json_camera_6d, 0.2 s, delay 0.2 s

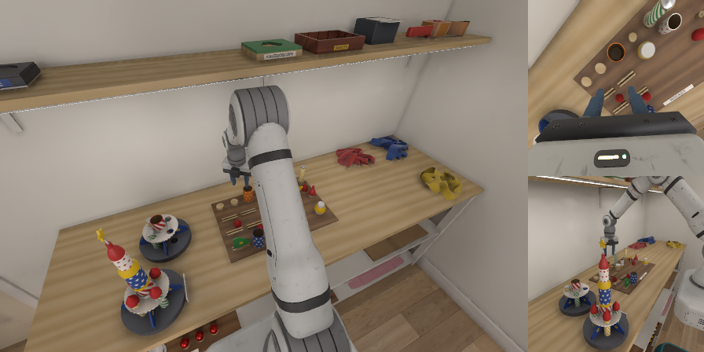R -98 29 921, 2 69 72, 97 15 -17, 44. Camera 1586, 0 -75 -66
{"arm": {"position": [-0.098, 0.029, 0.921], "rotation": [0.226, -0.705, 0.672, 0.974, 0.151, -0.168], "gripper": 0.044}}

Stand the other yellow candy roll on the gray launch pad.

{"arm": {"position": [-0.012, -0.007, 0.961], "rotation": [0.192, -0.730, 0.656, 0.981, 0.130, -0.143], "gripper": 0.044}}
